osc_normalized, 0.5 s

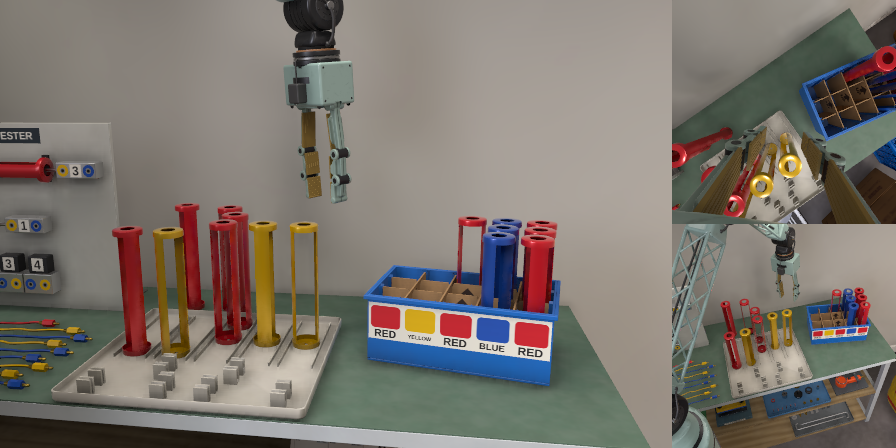R 875 188 1109, 6 0 -100, 23 -97 1, 69. Base. Camera 374 -948 1311, 41 89 -22, 91 -42 -1

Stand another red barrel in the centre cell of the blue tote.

[-0.610, 0.415, 0.011, -0.007, 0.033, 0.148, 0.21, 0.000, 0.000, 0.000]
